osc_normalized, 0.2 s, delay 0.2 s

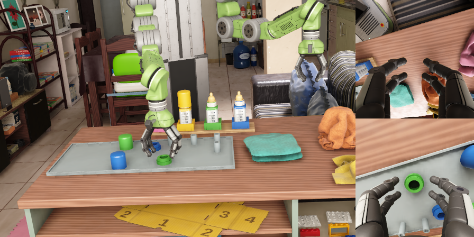R 655 -312 48, 0 0 -100, -61 -79 0, 64, tips 18 -40 147, 18 40 146, -18 39 147, -18 -40 146. L 539 330 189, -1 0 -100, 62 79 0, 34, tips 18 25 146, 18 -25 146, -18 -24 146, -18 24 146. Base. Camera 2003 -631 594, -92 26 -30, 30 95 -8

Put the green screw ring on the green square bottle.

[-0.008, 0.012, -0.072, 0.000, 0.000, 0.000, 0.14, 0.000, 0.023, 0.000, 0.000, -0.023, 0.000, 0.000, -0.023, 0.000, 0.000, 0.022, 0.000, 0.000, 0.000, 0.000, 0.000, 0.000, 0.000, 0.46, 0.000, 0.000, 0.000, 0.000, 0.000, 0.000, 0.000, 0.000, 0.000, 0.000, 0.000, 0.000, 0.000, 0.000, 0.000]
